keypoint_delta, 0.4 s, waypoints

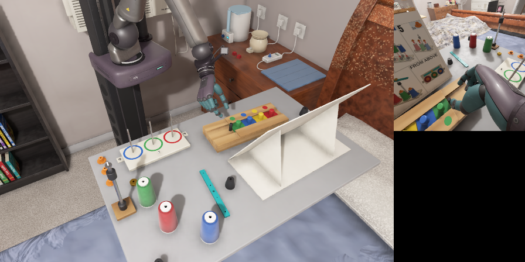R 87 633 789, 56 77 -29, -48 2 -88, 23, tips 15 20 124, 15 73 125, 6 44 74, -10 40 66, -21 39 59. Base. Camera 754, -1 68 73, 100 1 0

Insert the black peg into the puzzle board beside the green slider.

R485483507501501506496501498t500500500i500500500m500500500r500500500l500500500
